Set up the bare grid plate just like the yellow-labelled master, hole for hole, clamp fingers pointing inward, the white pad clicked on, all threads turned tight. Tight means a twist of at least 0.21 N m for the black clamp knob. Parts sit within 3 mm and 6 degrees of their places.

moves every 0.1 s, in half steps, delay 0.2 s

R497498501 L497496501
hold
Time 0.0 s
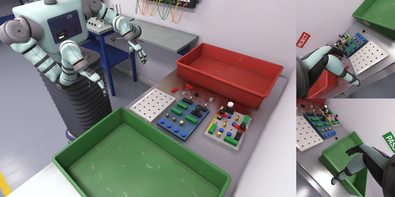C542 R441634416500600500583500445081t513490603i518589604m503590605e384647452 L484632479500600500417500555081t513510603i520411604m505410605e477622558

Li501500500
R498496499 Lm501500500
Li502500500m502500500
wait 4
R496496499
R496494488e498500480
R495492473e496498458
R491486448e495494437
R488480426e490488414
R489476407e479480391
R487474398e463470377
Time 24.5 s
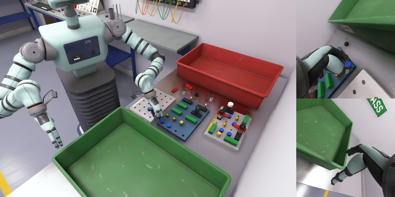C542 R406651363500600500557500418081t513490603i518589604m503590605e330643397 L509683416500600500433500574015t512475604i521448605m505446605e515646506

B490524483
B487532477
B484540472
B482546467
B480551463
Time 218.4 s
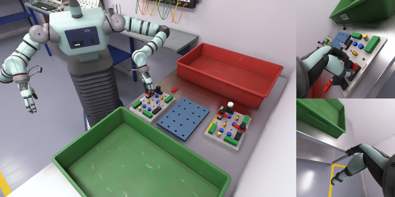C542 R362650411500600500533500406081t513490603i518589604m503590605e297643464 L498679468498600500435499576034t513484604i520437605m505438605e525622550

L497496501501458498500t500496500i500505500m500505500
L499498502501476498500t500496500i500505500m500505500
Lt500496500i500505500m500499500
L499498502501498498500t500496499i500502499m500502499
Lt501490497i499504498m500505498
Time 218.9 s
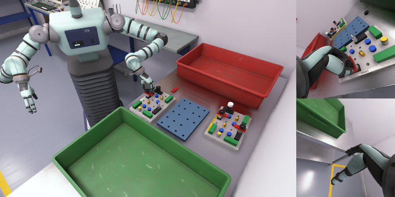C542 R362651411500600500533500406081t513490603i518589604m503590605e297643465 L498679468500600500408500540023t513479605i520444606m506444606e521629538

Lt501487496i499506498m499507497
L499496502500504500500t501490497m500506498
L499496502500514500500t502489497
L499496502500530500500i499507498m500506498
L499496502500554500500
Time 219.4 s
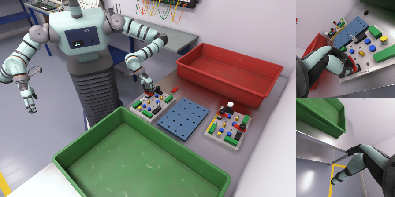C542 R362651411500600500533500406081t513490603i518589604m503590605e297643465 L498679468500600500409500542021t513477604i520444605m505444605e521629538

L499498502500576500500t500488497
L499498504499596502500t500487496i499507498m500506498
L499498504499606502500t500485496i499508498m500507498
L499498504500608500500
L499498502499606502500
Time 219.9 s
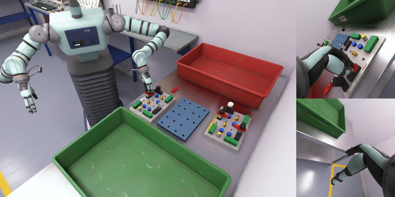C542 R362650411500600500533500406081t513490603i518589604m503590605e297643465 L498679468500600501455499589020t513477604i520444605m505445605e525623551

L499498502499600502500
L502498501499594502500i499508498
L502498501499596502500
L500496500499602502500
L497496501501606503500
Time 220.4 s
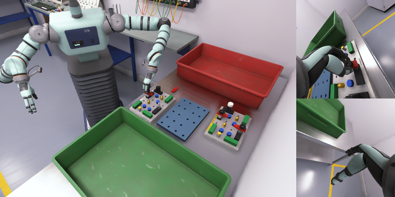C542 R362651411500600500533500406081t513490603i518589604m503590605e297643465 L498679468502600501546499589020t513477604i520444605m505445605e526612556

L497496501501606503500
L497496501501594503500
L497496501502576501500t501487496
L497496503500554500500t500494499i499504499m500503499
L497496503500532500500t499500500i500499500m500499500
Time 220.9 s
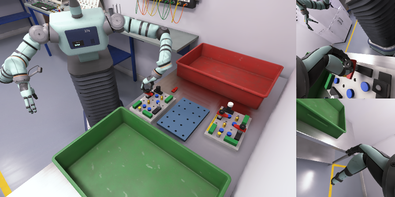C542 R362651411500600500533500406081t513490603i518589604m503590605e297643465 L498679468500600499599500516020t513477604i520444605m505445605e524621542

L499496502501508498500t500501500
L499498502503486499500t500501500i500498500m500498500
L499498504502458501500t500502500i500498500m500497500
L499496504500432500500t500503500i500496500m500496500
L499496502498412499500t500505500i500495500m500495500e516474563
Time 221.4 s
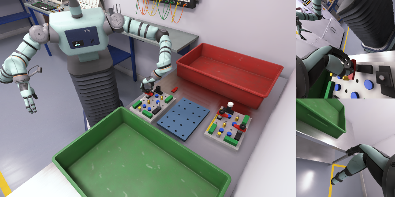C542 R362651411500600500533500406081t513490603i518589604m503590605e297643465 L498679468500600500600500506024t513480605i520443605m505443605e522623537

L499498502498398499500
L499498502500396500500t500502500
L499496504499402502500
L497496503497408501500
L495496502497412501500
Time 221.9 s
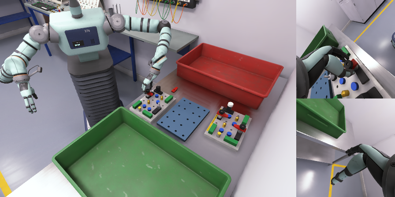C542 R362650411500600500533500406081t513490603i518589604m503590605e297643464 L498680468501600502560498580034t513484605i520437605m505438605e526615552

L496496501497412501500e497528508
L497496501498404499500
L500496500499394497500
L501496498497392497500
L501494498497394497500t500497500i500502500m500502500
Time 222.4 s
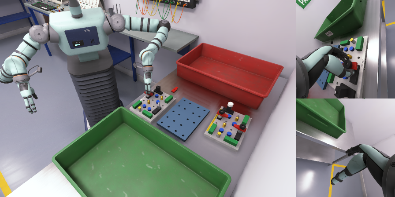C542 R362650411500600500533500406081t513490603i518589604m503590605e297643465 L498680469499600502477498597034t513484605i520437605m505438605e526615556

L498494499499408497500t500494500i500505500m500505500
L498496499499426497500m500505500
L499496502499448497500t500495500i500505500m500505500
L499496502501470498500t500496500i500505500m500505500
L499496502501486498500t500501500i500505500m500505500
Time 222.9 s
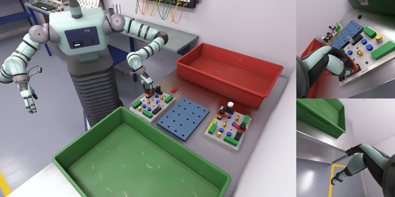C542 R362651411500600500533500406081t513490603i518589604m503590605e297643464 L498679468499600499413500548025t513479605i520442605m505442605e522629542

Lt500499500i500501500m500501500
Lt501493498i499502499m500503498
Lt502485496i499504498m500505497
Lt502482495i499507498m499508497
L499496502500502500500m499508497
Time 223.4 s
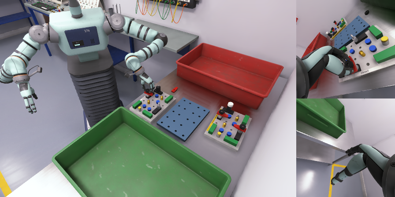C542 R362651411500600500533500406081t513490603i518589604m503590605e297643465 L498679468500600499408500540022t513478605i520444605m506444605e521630538

L499496502500512500500i499508498m499509497
L499496502500528500500
L499496502500552500500
L499498502500576500500
L499498502500594500500
